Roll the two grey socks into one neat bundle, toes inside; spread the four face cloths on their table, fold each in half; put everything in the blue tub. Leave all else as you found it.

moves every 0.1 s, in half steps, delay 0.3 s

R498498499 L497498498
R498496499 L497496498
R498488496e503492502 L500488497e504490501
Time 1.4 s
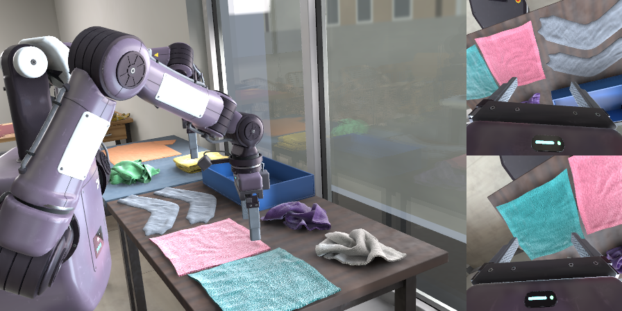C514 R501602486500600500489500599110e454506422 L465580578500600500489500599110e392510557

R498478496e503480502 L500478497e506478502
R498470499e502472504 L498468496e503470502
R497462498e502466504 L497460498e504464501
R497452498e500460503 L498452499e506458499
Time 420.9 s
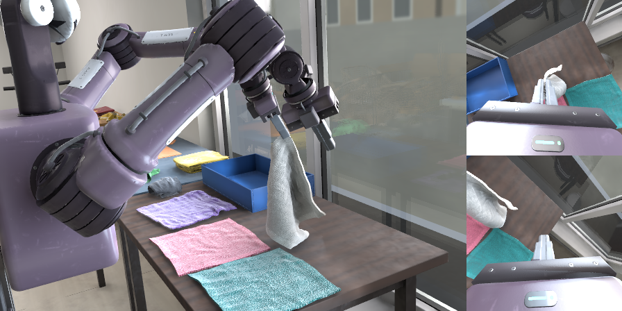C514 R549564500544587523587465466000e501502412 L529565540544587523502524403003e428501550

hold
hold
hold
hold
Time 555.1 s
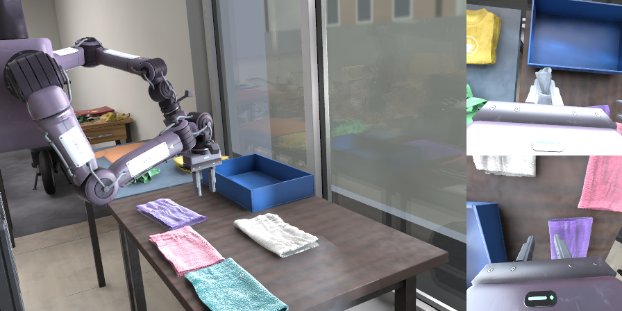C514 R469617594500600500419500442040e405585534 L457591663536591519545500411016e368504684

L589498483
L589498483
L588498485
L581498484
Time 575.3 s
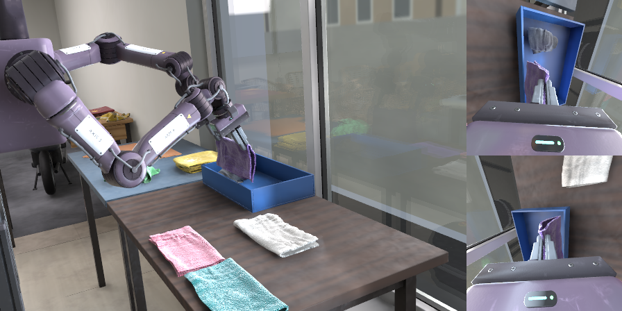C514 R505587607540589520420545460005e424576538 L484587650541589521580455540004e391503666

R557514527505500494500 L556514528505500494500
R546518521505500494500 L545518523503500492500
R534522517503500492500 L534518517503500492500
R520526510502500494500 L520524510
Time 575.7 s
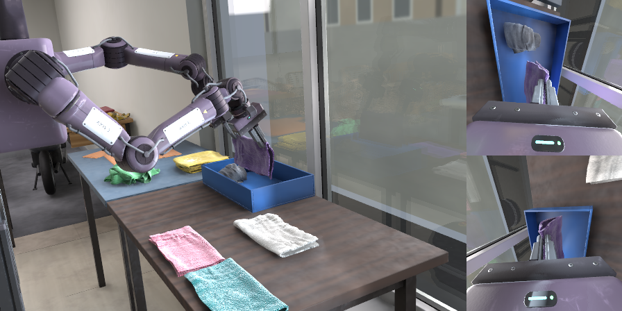C514 R520588614544587522422549461005e432568543 L498588657544587523578450539004e398507659

R512532504 L511532505502500497500
R506538502502500497500 L505540504
R502540501 L502542501501500496500
R500528500 L497524500
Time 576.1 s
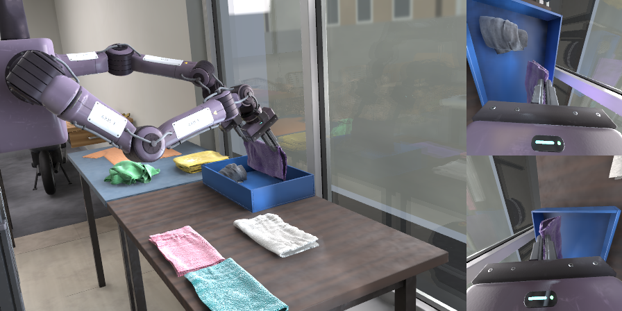C514 R528593619547585524424553462005e435563546 L507593662547585524576447538004e402513653

R498508499501500498500 L496506499
hold
hold
hold
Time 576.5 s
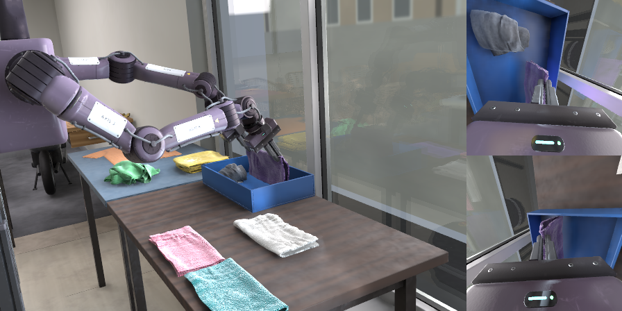C514 R530601619548584524425554462005e435564545 L509601662549584525575445537004e403518651

hold
L494498501
hold
L494496501
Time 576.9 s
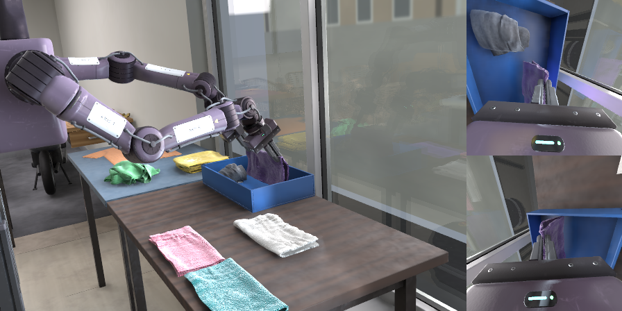C514 R530601619548584525425554462005e435564545 L508601662549584525575445538004e403518651

hold
hold
hold
hold
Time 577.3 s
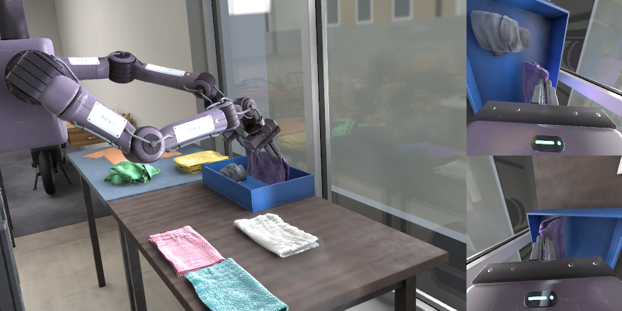C514 R530601619548584525425554462005e435564545 L508601663549584525575445538004e403518652

hold
hold
hold
hold
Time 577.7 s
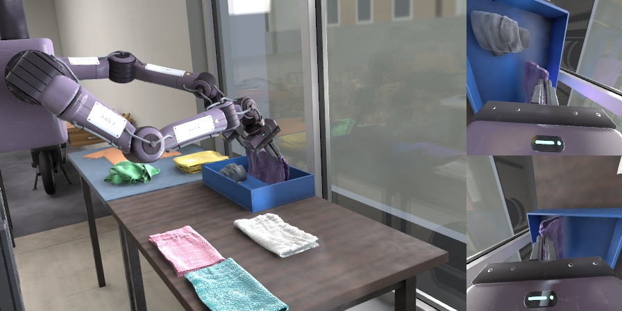C514 R530601619548584525425554462005e435564545 L508601663549584525575445538004e403518652

hold
R513504507502500494500 L511506505504500495500
R525514513505500489500 L523514512504500491500
R523518512505500489500 L522518511505500489500
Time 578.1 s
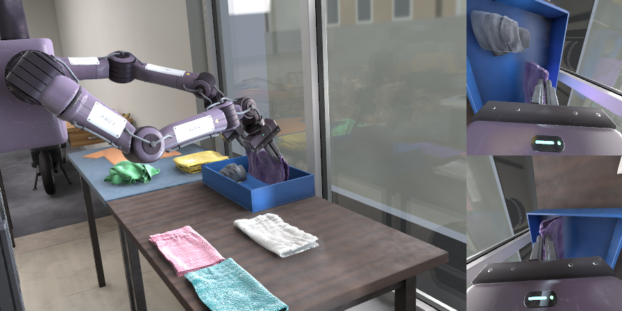C514 R530601619548584525425554462005e435564545 L508601663549584525575445538004e403518652

R515518506505500489500 L514518508505500489500
R502518501 L502520501
R492522494501500498500 L490520497
R487524493 L485522494500500500500
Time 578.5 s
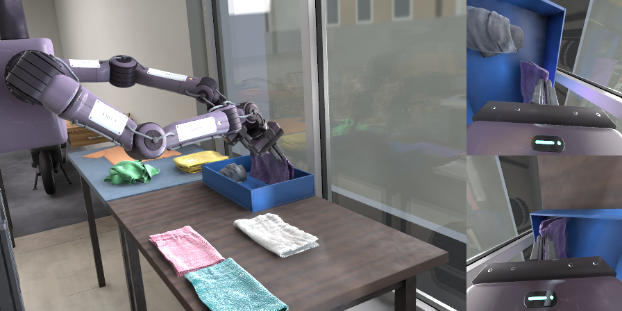C514 R534605622552581527428559464005e436562546 L512604665553581527572441536004e404522648

R486526492499500502500 L485526494499500502500
R484526491496500505500 L483526493496500505500
R483524490497500508500 L480526490497500508500
R480524490496500509500 L478524489496500509500
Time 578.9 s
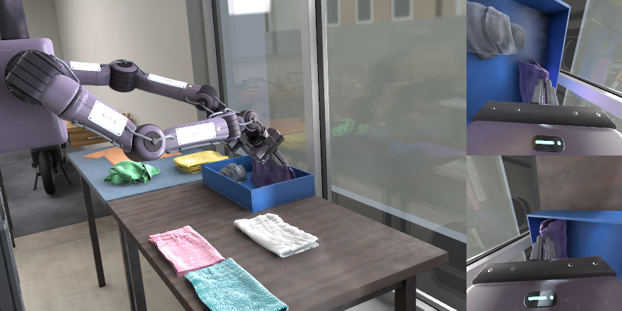C514 R534609622554579528429561465005e435563546 L513609665555579528571439535004e404526648

R477524488496500509500 L475524490496498509500
R477524488496500509500 L472524487496500509500
R477524488496500509500 L472522487496500509500
R475522490495500511500 L471522489495500511500
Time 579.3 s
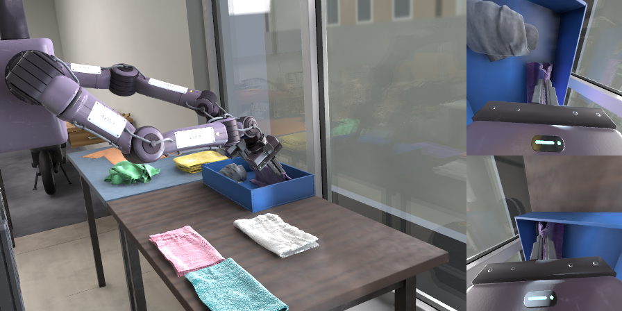C514 R531616620550583525426556463005e435564545 L509616663550583525574444537004e404529645

R475522487493500513500 L472522487493500513500
R475522487493500513500 L471522489493500513500
R473522486493500513500e497494515 L471520486493500513500
R472518487493500513500 L468518486493500513500e509520460
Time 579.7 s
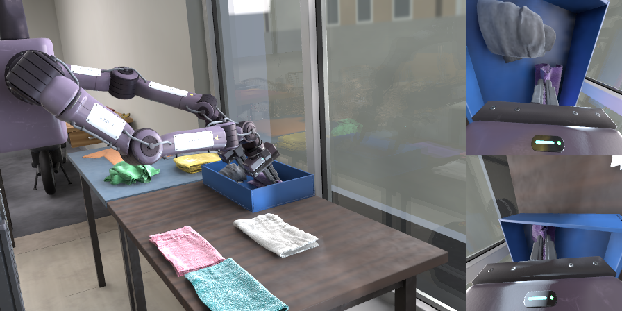C514 R526622618543587522422549461005e434565545 L505622661544587522578451539004e404531644

R474516488493500513500 L469514488493500513500e507518456
R478514489495500511500 L470512490495500511500e507516460
R480512490496500509500 L472508487496500509500
R481508489494500508500 L471508489496498509500
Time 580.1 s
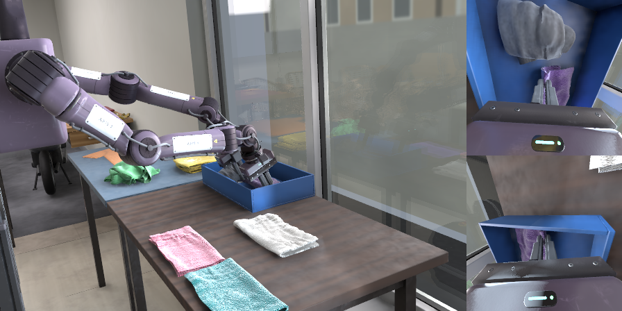C514 R521627615535592518418539459005e432566547 L500627658535592517582461541004e406534637

R483508490495500506500 L474506491497500508500
R487502493498500506500
hold
L487496498
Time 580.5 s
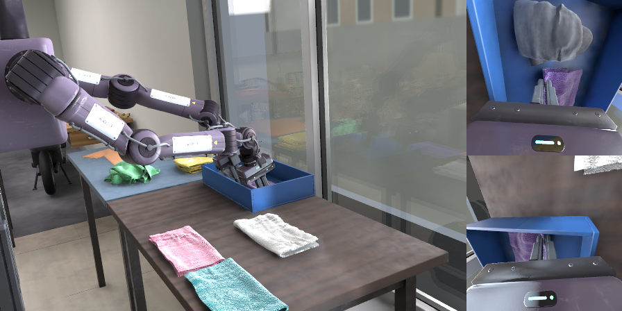C514 R517630613528595514415531457005e432565547 L496631656528595514585469543004e407537631

hold
L488494499
hold
hold
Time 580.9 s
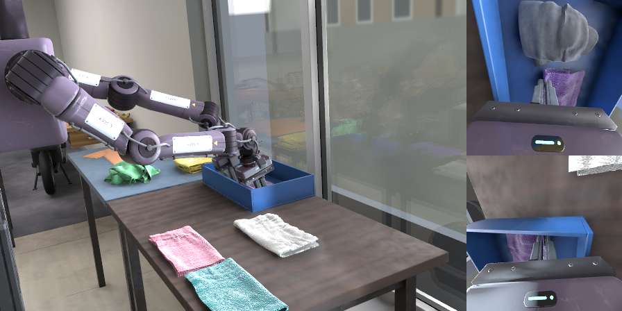C514 R516631612525596513414529457005e432565547 L495631656527595513585470543004e407538630

hold
R496496499
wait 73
R489488495 L481488496499498502500
R483476490 L474476491
R478468489 L473462490
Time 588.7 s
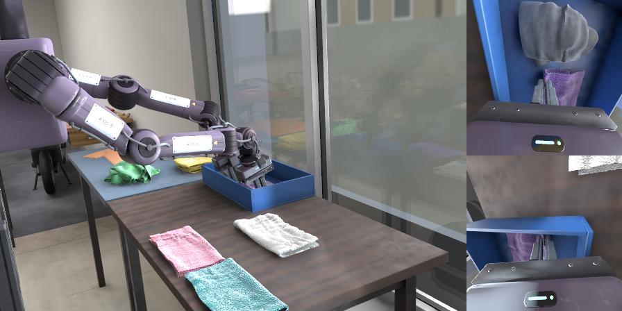C514 R516631613526596513415529457005e432565547 L495631656527595513585470543004e407537631

R480464490 L473460490500502500500
R480456490 L475456487
R479450488 L476450485
R482448487 L478446486e491460526
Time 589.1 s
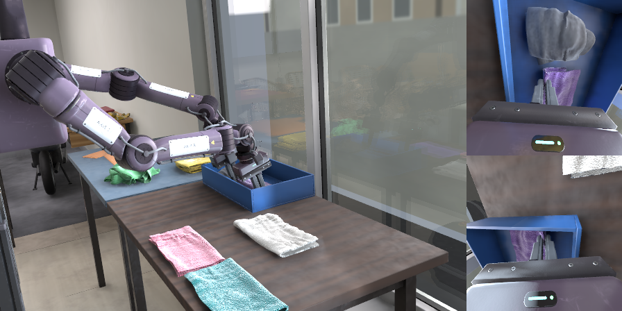C514 R513627611526596514415529457005e429569545 L493627655526596514585470544004e405530644

R483446490 L480446490
R485450494 L483450493
R489456495 L486458495
R491462496 L489462495
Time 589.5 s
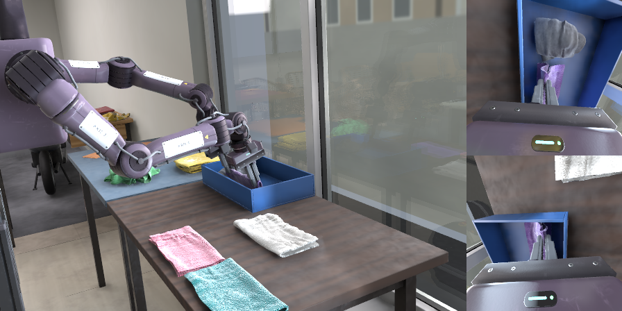C514 R510618609526596513415529457005e426572542 L488618653526595514585470543004e401521654

R494468495 L492466497
R495480496 L495480496
hold
hold
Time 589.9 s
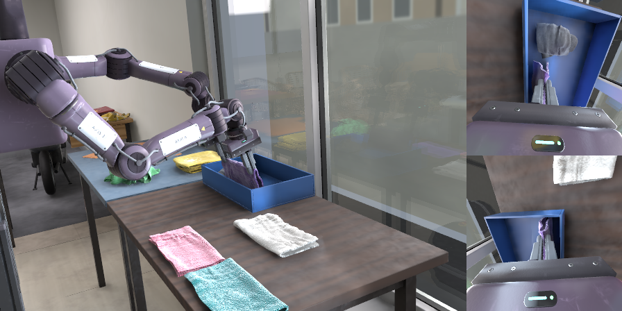C514 R507607608526596513415529457005e425573542 L486606651526596513585471543004e399515658

R498498499
hold
hold
hold
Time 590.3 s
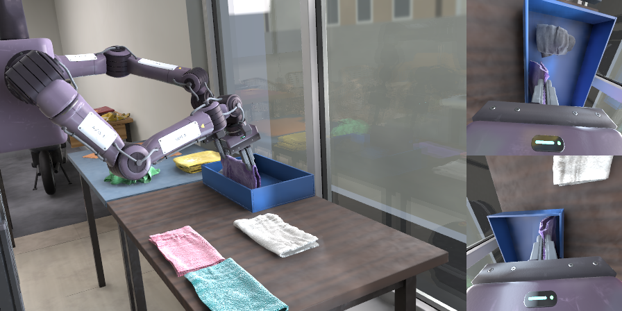C514 R507604608525596513414529457005e425573543 L485604651526596513585471543004e398514659

hold
hold
hold
hold
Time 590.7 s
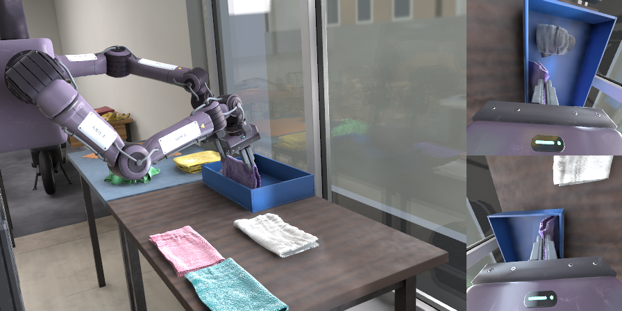C514 R507604608526596513415529457005e425573543 L485604651526596513585471543004e398514659

hold
hold
hold
hold
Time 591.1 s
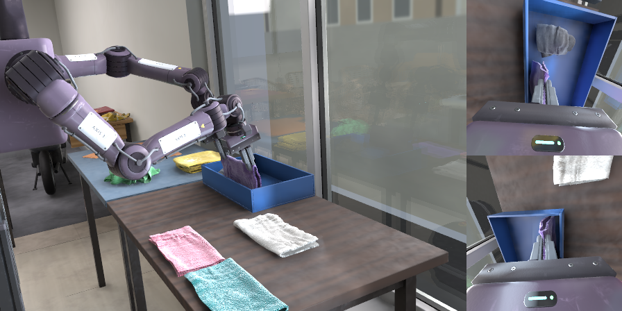C514 R507604608526596513414529457005e425573543 L485604651526596513585471543004e398514659

hold
hold
hold
hold
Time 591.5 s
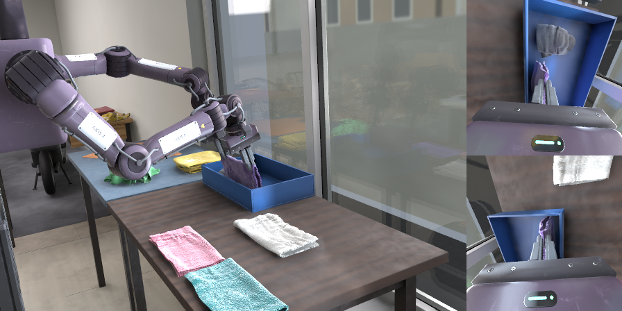C514 R507604608526596513414529457005e425573543 L485604651526596513585471543004e398514659

hold
hold
hold
hold
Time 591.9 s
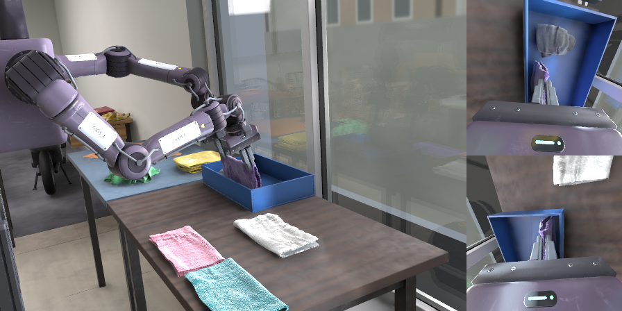C514 R507604608526596513414529457005e425573543 L485604651526596513585471543004e398514659

hold
hold
hold
hold
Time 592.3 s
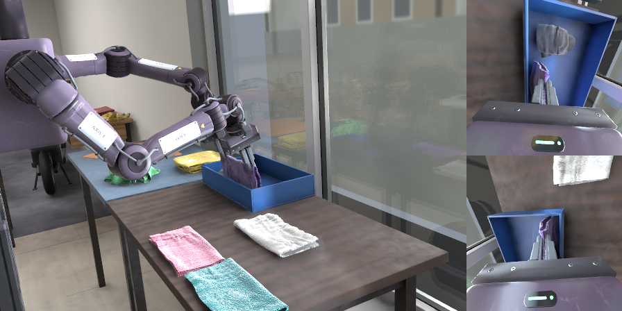C514 R507604608526596513414529457005e425573543 L485604651526596513585471543004e398514659

hold
hold
hold
hold
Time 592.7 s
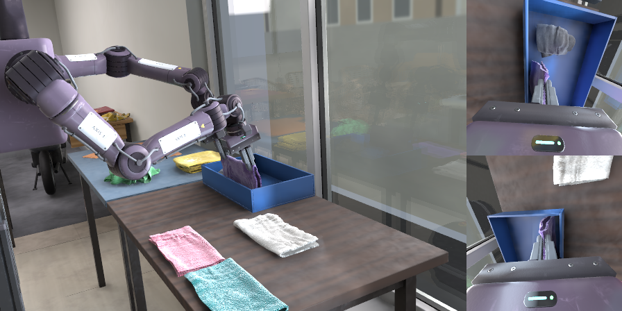C514 R507604608526596513414529457005e425573543 L485604651526596513585471543004e398514659

hold
hold
hold
hold
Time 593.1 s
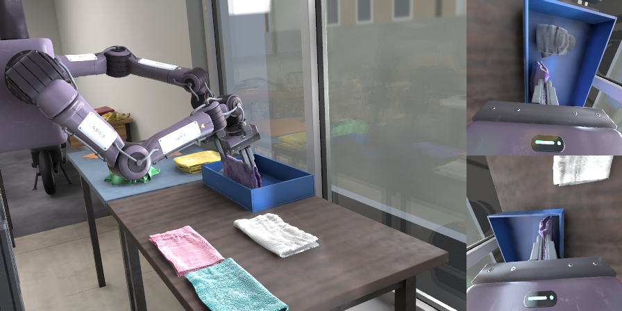C514 R507604608526596513414529457005e425573543 L485604651526596513585471543004e398514659

hold
hold
hold
hold
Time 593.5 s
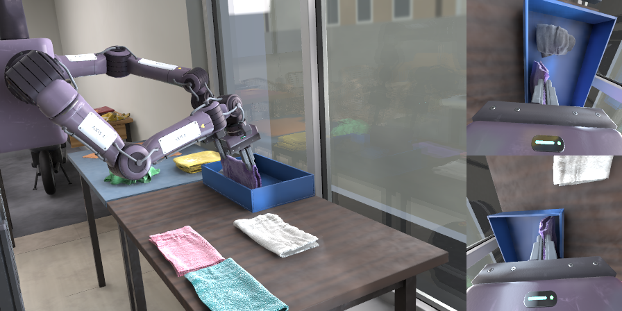C514 R507604608526596513414529457005e425573543 L485604651526596513585471543004e398514659

hold
R497472498500500497500 L494472498501500498500
R495446496501500496500 L494446498502500497500
R494442495502500497500 L492442497501500496500
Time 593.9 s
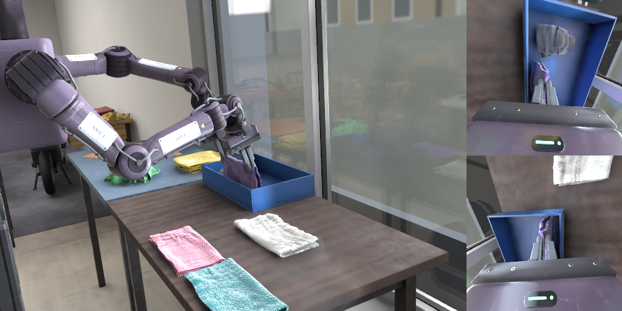C514 R507604608526596513414529457005e425573543 L485604651526596513585471543004e398514659

R491452496502500497500 L489452495502500497500
R487460493 L487460493502500497500
R483468490501500498500 L481468491
R475476487501500498500 L475474487501500498500
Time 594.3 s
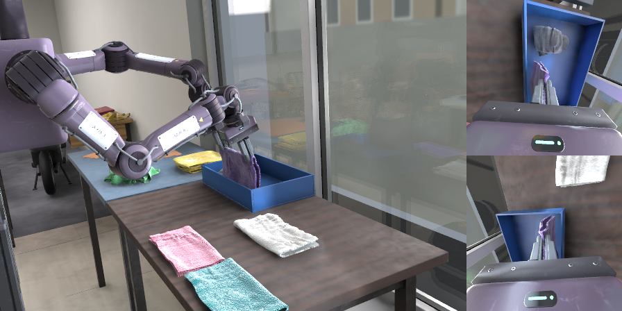C514 R506596608528595514415531457005e426573543 L485596651528595514585468543004e396509662

R469482485501500498500 L470482483501500498500
R466492483 L465492484e489494512
R464500481 L464500481e486492512
R467506481 L466506483
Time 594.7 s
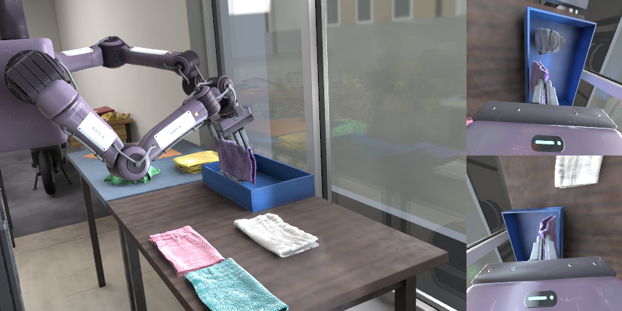C514 R503588606529594515416533457005e424574542 L481589649530594515584466542004e393505665

R470512483 L470512483
R477522488 L477522488
R481532491 L481530491
R487540493 L487540493
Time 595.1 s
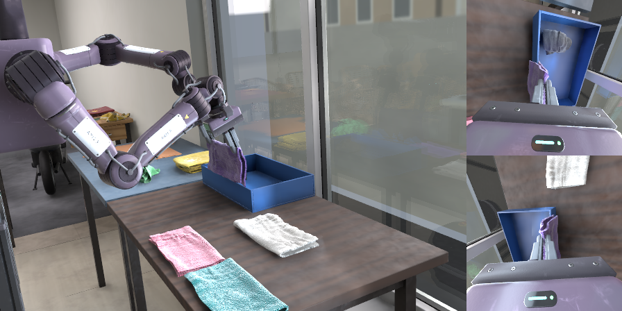C514 R495588602530594516416534458005e419578539 L474588645531594516584466542004e390504668

R494546495 L491546496
R498548499 L498548499
R504546501501500498500 L504544501
R509540504 L509540504
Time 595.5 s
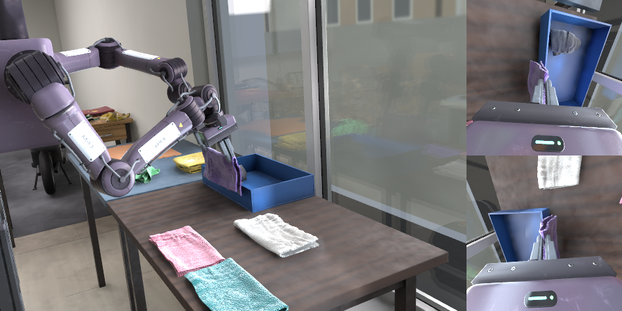C514 R491595600530594516416534457005e415581535 L470595643530594516584466542004e389507670

R514536508 L514536508
R523528512500500497500 L523528512501500496500
R532522514501500496500 L531522515
R539516518504500495500 L539518518504500495500
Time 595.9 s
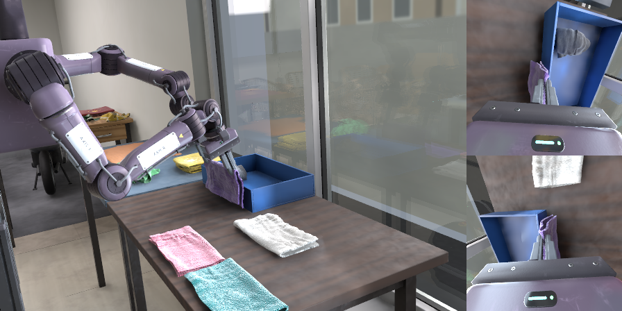C514 R492605601530594516416534458005e414583532 L471605644530594516584466542004e391513668

R544514522504500495500 L544516522504500495500
R546514521503500492500 L544514522503500492500e519512474
R545516520504500491500e525482516 L544514522504500491500
R540516519504502491500 L542516521504500491500
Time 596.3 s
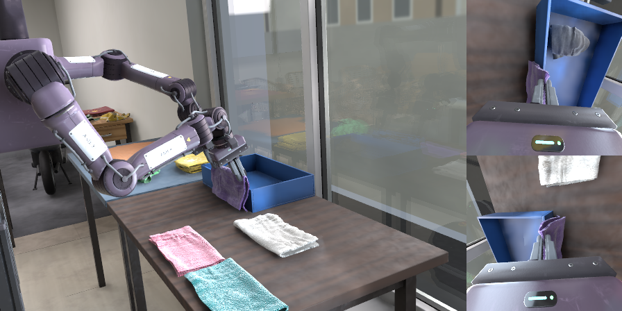C514 R499611604532593516417536458005e418580534 L478611648532593517583464542004e394517665

R539518521504500491500 L540518519504500491500
R544520522507500487500 L542520521505500489500
R542528521507500487500 L541530522507500487500e521530461
R540530519507500487500 L539532521508500486500
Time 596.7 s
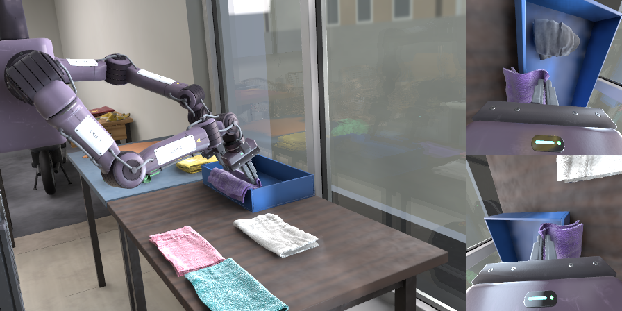C514 R510616609537591518418541459005e423577537 L488616653537591519581459541004e397521660

R536530519507500487500 L537528517506500485500
R531528515505500489500 L529528514505500489500
R525524513504500491500 L525526513504500491500
R520520510506500492500 L522520511503500492500
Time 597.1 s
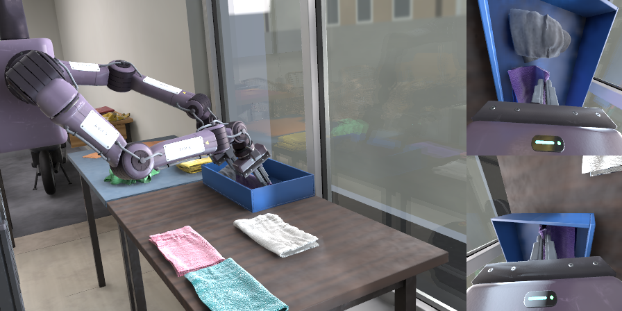C514 R520622614544587522422549461005e428572540 L498622658544587523578450539004e401527653

R519516509505500494500 L517514510503500492500
R516508509502500494500 L513508509
R513504507502500494500 L509506509504498495500
R509502504504500495500 L504506508504498495500
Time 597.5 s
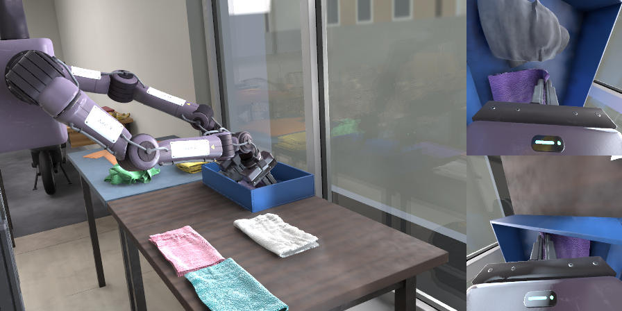C514 R526628618550583525426556463005e432568543 L505628661550583525574444537004e403535645

R508500503504500495500 L505500504502500494500
L500492500
R498496499 L494492498
hold
